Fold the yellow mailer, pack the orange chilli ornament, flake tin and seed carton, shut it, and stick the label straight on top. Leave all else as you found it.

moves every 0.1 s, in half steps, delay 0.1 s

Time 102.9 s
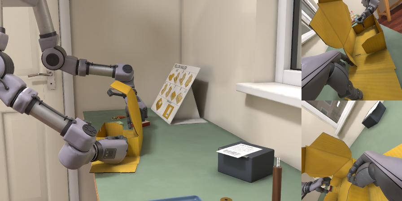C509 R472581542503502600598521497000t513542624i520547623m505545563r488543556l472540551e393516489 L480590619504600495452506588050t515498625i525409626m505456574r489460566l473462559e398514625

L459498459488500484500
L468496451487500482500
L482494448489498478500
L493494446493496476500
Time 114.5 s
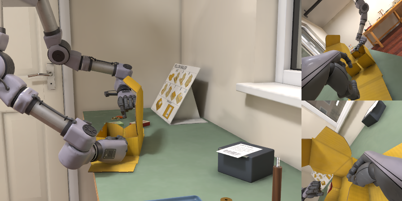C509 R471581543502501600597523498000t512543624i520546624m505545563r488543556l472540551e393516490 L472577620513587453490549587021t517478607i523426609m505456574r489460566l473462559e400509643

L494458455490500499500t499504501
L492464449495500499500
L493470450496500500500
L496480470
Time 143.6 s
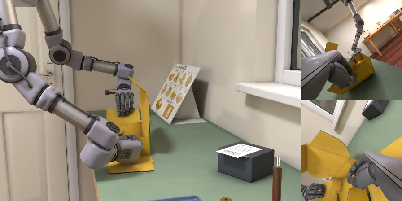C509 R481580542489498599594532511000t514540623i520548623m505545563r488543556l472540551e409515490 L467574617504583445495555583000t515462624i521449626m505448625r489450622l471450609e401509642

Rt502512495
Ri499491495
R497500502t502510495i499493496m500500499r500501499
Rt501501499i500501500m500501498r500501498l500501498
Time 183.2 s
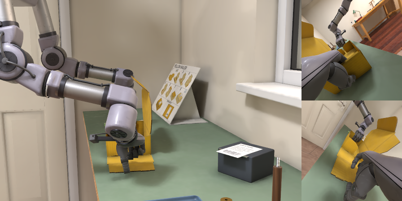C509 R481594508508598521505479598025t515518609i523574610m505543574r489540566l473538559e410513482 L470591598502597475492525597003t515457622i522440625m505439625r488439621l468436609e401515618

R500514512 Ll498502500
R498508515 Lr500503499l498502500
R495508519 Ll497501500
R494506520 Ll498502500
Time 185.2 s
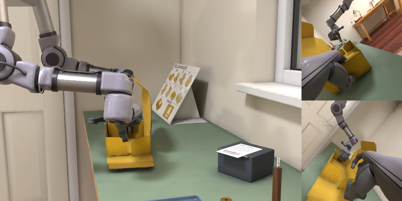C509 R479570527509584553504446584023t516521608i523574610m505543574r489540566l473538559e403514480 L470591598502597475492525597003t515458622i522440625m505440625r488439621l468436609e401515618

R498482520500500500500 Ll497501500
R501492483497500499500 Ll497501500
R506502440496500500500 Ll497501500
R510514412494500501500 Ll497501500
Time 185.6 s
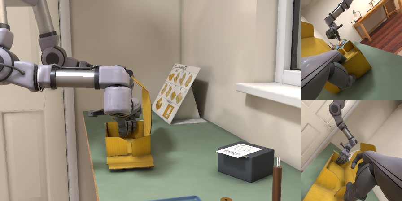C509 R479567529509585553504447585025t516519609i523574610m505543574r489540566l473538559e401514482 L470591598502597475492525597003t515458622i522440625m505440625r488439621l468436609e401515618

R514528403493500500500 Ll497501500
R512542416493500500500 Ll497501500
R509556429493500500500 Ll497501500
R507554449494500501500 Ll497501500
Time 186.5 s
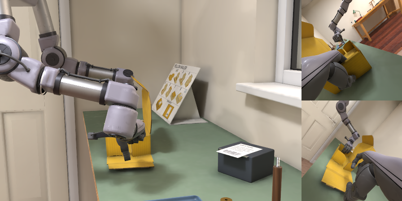C509 R482579506509588547504453588025t516519609i523574610m505543574r489540566l473538559e411510470 L470591598502597475492525597003t515458622i522440625m505440625r488439621l468436609e401515618

R498528504478500502500 Ll496501500
R495544508466502502500
R496548509462502502500
R497540507466502502500
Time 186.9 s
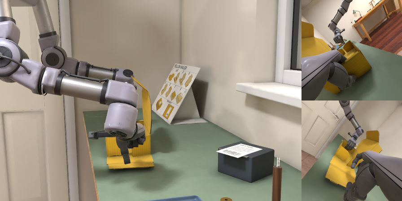C509 R482585506508593535505465593025t516519609i523574610m505543574r489540566l473538559e409512475 L470591598502597475492525597003t515458622i522440625m505440625r488439621l468436609e401515618

R499520503
R499506498
hold
hold
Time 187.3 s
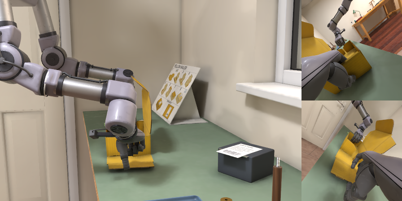C509 R481590507508598521506479598025t516519609i523574610m505543574r489540566l473538559e408513481 L470591598502597475492525597003t515458622i522440625m505440625r488439621l468436609e401515618

R498512501
R498526504
R497534507
R498532508
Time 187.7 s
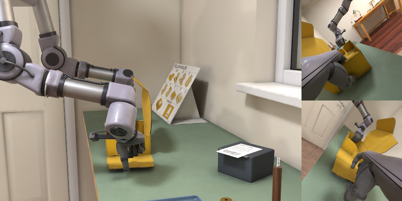C509 R481593507508598521506479598025t516519609i523574610m505543574r489540566l473538559e409513482 L470591598502597475492525597003t515458622i522440625m505440625r488439621l468436609e401515618

R497520511
R497510514
R494508520
R493508523
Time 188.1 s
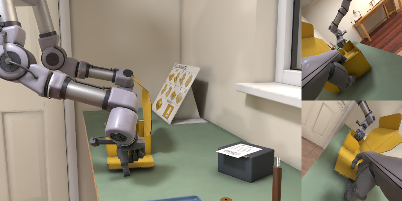C509 R482596509508598520506480598024t516520607i523574610m505543574r489540566l473538559e411513484 L470591598502597475492525597003t515458622i522440625m505440625r488439621l468436609e401515618

R492508521t500498502
R492506521
R494496513507500500500
R494486506513500499500
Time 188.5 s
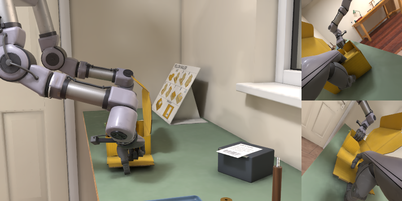C509 R481596513508598519505480598025t515519608i523574610m505543574r489540566l473538559e410514486 L470591598502597475492525597003t515458622i522440625m505440625r488439621l468436609e401515618

R496478498516500500500
R498472497519500500500
R498464501522500498500t500501500
R496458505525500499500t500501499
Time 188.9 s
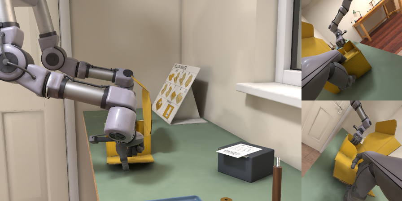C509 R481592514508595529505470595026t515517609i523574610m505543574r489540566l473538559e409514483 L470591598502597475492525597003t515457622i522440625m505439625r488439621l468436609e401515618

R496452512525500499500
R497446518523500500500t500501499
R495446526521500499500
R495448534516500500500
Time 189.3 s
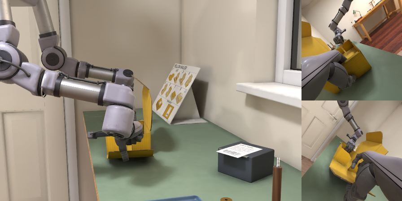C509 R480582517509589545505455589026t515517608i523574610m505543574r489540566l473538559e407513478 L470591598503597475492525597003t515458622i522440625m505440625r488439621l468436609e401515618

R493456539512500500500t501502500
R495458545509500499500
R492466549t501503500 L496508493t505469482m500508497r500501500l500501500
R492472549503500501500
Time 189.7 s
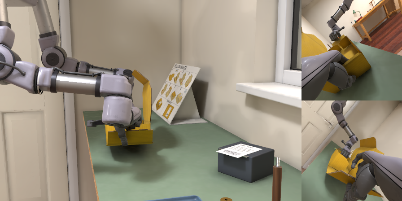C509 R479572525510585552505447585026t515517608i523574610m505543574r489540566l473538559e402514479 L470591598503597475492525597003t515458622i522440625m505440624r488440621l468436609e401515618

R495480531
R498490504500500500500
R503502463498500501500t501506499
R509512427496502500500t501506499
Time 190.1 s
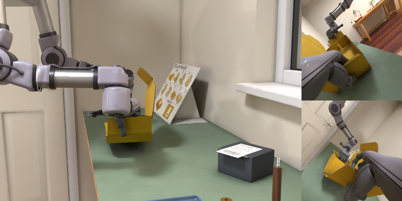C509 R479567530510584553504447585027t515516609i523574610m505543574r489540566l473538559e400514483 L470591598503597475492525597003t515459622i522441625m505440624r488439621l468437609e401515618

R512522404494502501500
R510534405492500502500
R509552422491500501500t500501500
R508560439493500500500t500499500
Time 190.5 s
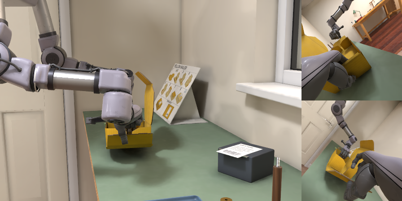C509 R480571514509586550505450586022t516521608i523574610m505543574r489540566l473538559e404511472 L470591598503597475492525596003t514458622i522440625m505440625r488439621l468437609e401515618

R502542468496500500500t499497501 Li498521491r500504499l500502500
R501518486
hold
Rt500499500
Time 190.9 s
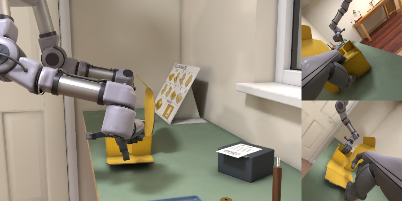C509 R482579506509588547505453588024t516519608i523574610m505543574r489540566l473538559e409510470 L470591597503597475492525597003t514457621i522439625m505439625r488438622l468436609e401515617

R498500501
Rt500498503i500504505m500500504r500500501
Rt500491511i501513513m500503520r500498513l501498505
Rt500479515i502524515m500525542r500510539l500500526
Rt500474511i502523509m500549544r497546554l496525546
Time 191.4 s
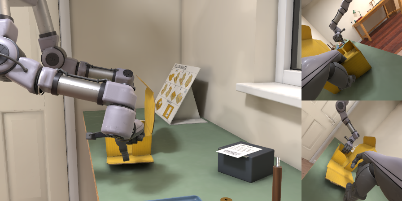C509 R481580506509588546505453588030t515516612i524579616m505543581r489539569l473537560e409510470 L470591597503597475492525597003t514457621i522439625m505439625r488438622l468436609e401515617

Rt500478504i502517501m500558529r495564542l489555541
Ri501508499m500535511r495556517l488559519
Rm500518501
Rm500508500r499511498l496519494
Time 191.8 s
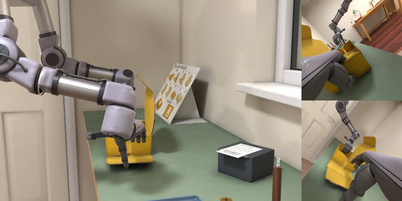C509 R481580506509588546505453588096t515489623i526605624m505599626r485596624l464583609e409510470 L470591597503597475492525597003t514457621i522439625m505439625r488438622l468436609e401515617

hold
Rt500501501i500498501m500498500r500499500l503486504
R499504498t500505501i499495501m500492499r501494500l502492504
R501508497501498502500t500508501i499492501m500489499r501490500l502493503
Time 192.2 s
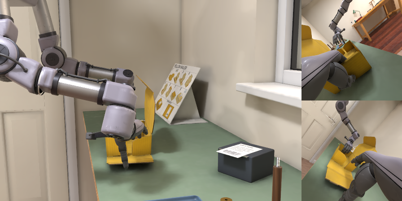C509 R481580506509588546505453588096t515488623i526605624m505605626r484606622l461598605e409510470 L470591597503597475492525597003t514457621i522439625m505439625r488438622l468436609e401515617

R502510496t500511501i499490500m500489500r501489500l500499500
R502508496501498502500t500512501i499490500m500489501r501489500l501496501
R500508496i499490500m500489501r501489500l501494501
R500508496501498502500t500505499i499490500m500495500r501490500l501495500
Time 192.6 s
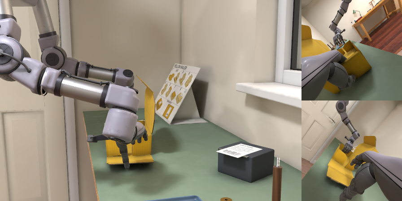C509 R482581505508588547505453588077t515500626i525594625m505591625r485593622l463588609e412510471 L470591597503597475492525597003t514457621i522439625m505439625r488438622l468436609e401515617

R502510496t500506499i500495500m500495499r500495500
R502510496501498502500t500503500i500495500r500497500
R501510497501498502500t500503500m500498500
R500512500501498502500i500499500
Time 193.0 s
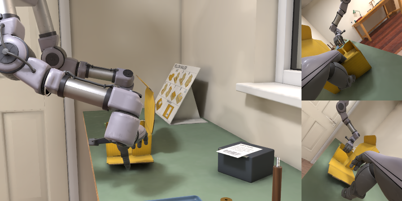C509 R482583504506588548504452588062t515507624i524585625m505584625r486584622l464583609e415509471 L470591597503597475492525597003t514457621i522439625m505439625r488438622l468436609e401515617

R499522510503500501500t500508500i500497500m500498500
R495532526505500501500t499500500i500499500m500499500
R493524542507500500500t499500500
R492510552507500500500t500499500i500501500m500501500
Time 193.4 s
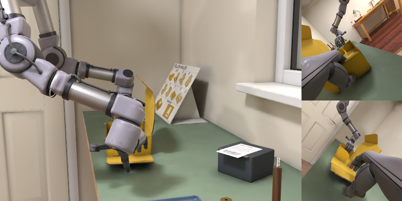C509 R482587507505586550504450586055t515511625i524582625m505582625r486583622l464583609e420509474 L470591597503597475492525597003t514457621i522439625m505439625r488438622l468436609e401515617

R491504555504500500500
R490504557504500500500
R491502555
R491496550503500501500t501499500
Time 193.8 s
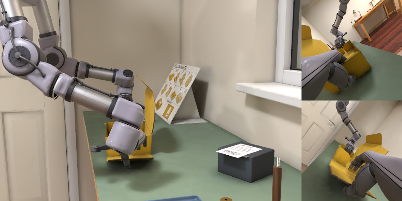C509 R481588517506585553504447585056t515511625i524582625m505583625r486583622l464583609e419511480 L470591597503597475492525597003t514457621i522439625m505439625r488438622l468436609e401515617

R491480543
R490462546t502506500 Lt506471483m500508497r500504499l500503500
R492450537t502506500
R493448535500500500500
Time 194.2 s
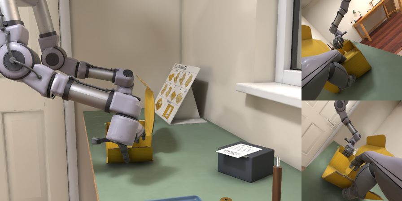C509 R480584526505584553503446584059t515508624i524583625m505583625r486583622l464583609e413513484 L470591597503597475492525597003t514457621i522440625m505439625r488438622l468436609e401515617

R493452542498500501500t501506500
R492458552496500500500t501508500 Lt506470483r500504499l500504499
R491466559493500500500t502513500
R490472569491500501500t503515500
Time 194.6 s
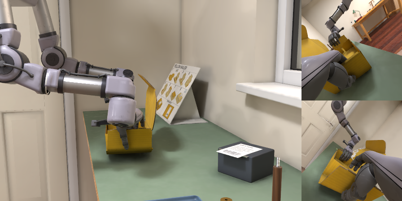C509 R479574532505586550503449586066t513502624i524583625m505583625r486583622l464583609e405515487 L470591598503597476492524597003t515458622i522440625m505440625r488439622l469438609e401515618

R490482572489502502500t504517500
R491490559489502502500t503512500 Lt506470483r500504499l500502500
R496488516
R503484470t500501500
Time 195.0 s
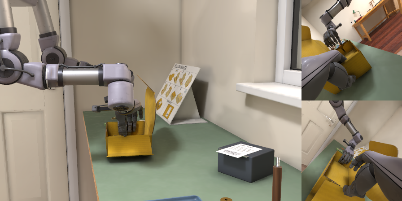C509 R478570545505590543504456590052t516516624i524583625m505583625r486583622l464583609e400516501 L470591598503597476493525597003t515458622i522440625m505440625r488439622l469437609e401515617

R507478423504500500500t498494500
R510472401507500500500t498492500
R512472388507500500500
R513476387
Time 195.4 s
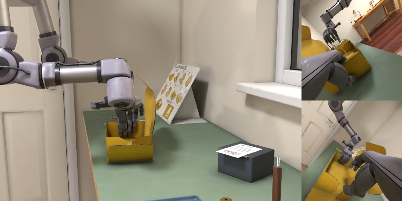C509 R479566533505589545504455589053t516514624i524583625m505583625r486583622l464583609e401515488 L470591598503597476492524597003t515458622i522440625m505440625r488439622l469437610e401515617

R513488387
R512498397
R507504430
R502502473
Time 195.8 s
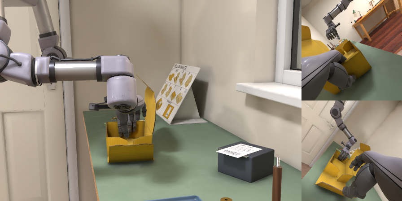C509 R482563510505588547504453588056t515511624i524583625m505583625r486583622l464583609e404510467 L470591598503597476492524597003t515458622i522440625m505440625r488439622l469437609e401515617

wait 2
Lr500505498l500503499
hold
R498502501
hold
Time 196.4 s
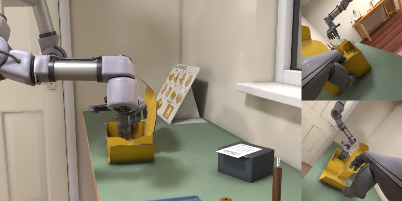C509 R482563507505588547504453588057t515511624i524583625m505583625r486583622l464583609e405508465 L470591597503597476492525597003t515458622i522440625m505440625r488440622l469438609e401515617

Ll500501500
R497500499
hold
hold
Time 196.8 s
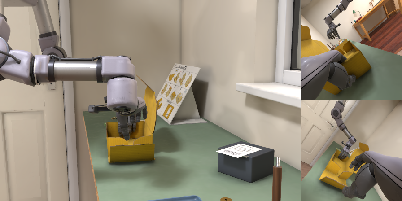C509 R482563507505588547504453588057t515511624i524583625m505583625r486583622l464583609e405509465 L470591597502597476492525597003t515458622i522440625m505440625r488440622l469437609e401515617

R503542493502498499500
R507584489
R507604489503498501500
R505596490
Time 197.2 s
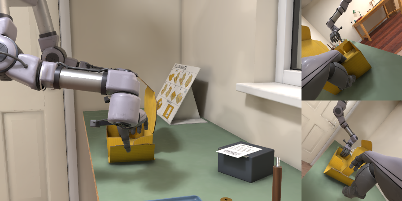C509 R483574506505588548503452588057t515511624i524583625m505583625r486583622l464583609e409509468 L470591597503597476492525597003t515458622i522440625m505440625r488440622l469437609e401515617

R501580506503498501500
R495554526504498500500
R491528543506500499500
R489512551507500500500
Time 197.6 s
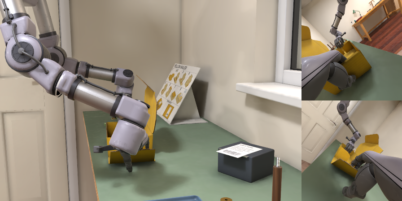C509 R483588509504586551502449586057t515511624i524583625m505583625r486583622l464583609e423509476 L470591597503597476492525597003t515458622i522440625m505440625r488440622l469437609e401515617

R490502553505500501500
R489502556t500498501
R490500553503500501500
R491496547
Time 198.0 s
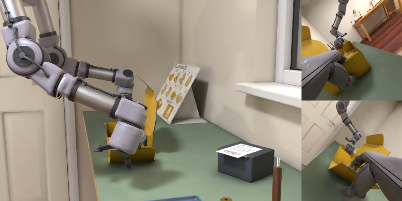C509 R482588520504584553502446584057t515511624i524583625m505583625r486583622l464583609e421511481 L470591597503597476492525597003t515458622i522440625m505440625r488440622l469437609e401515617

R489484548 Lt505471484m500507498l500502499
R488468549t501508500
R492454540t501507500
R494448532500502500500t501505500 Lt505471483l499501500
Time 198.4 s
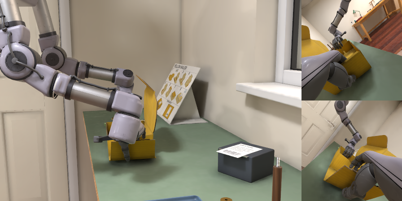C509 R480583528504584554502446584060t515508624i524583625m505583625r486583622l464583609e414513485 L470591597502597475492525597003t515457622i522440625m505440625r488440622l469438609e401515617

R494454541497502499500t501506500
R492460549496500500500t501508500
R491468559491500501500t502510500
R490474565489500502500t503515500
